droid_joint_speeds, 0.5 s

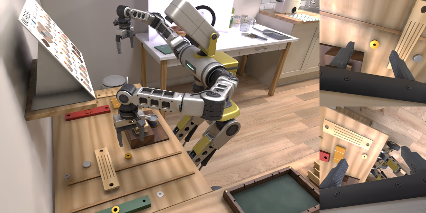R joints 151 66 -124 103 -63 108 -93, 360 -350 1055, 0 0 -100, -79 -61 0, 110. L joints 107 47 -103 83 -80 93 -54, 505 285 917, 0 4 -100, 100 3 0, 74. Torso joints 300. Base. Camera 650 957 1539, -30 -77 -56, -94 35 2

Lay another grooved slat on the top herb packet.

[0.00, 0.00, 0.00, 0.00, 0.00, 0.00, 0.00, 0.00, -0.30, -0.34, -0.02, -0.81, -0.07, -0.18, -0.46, 0.33, 0.000, 0.000, 0.000, 0.000]
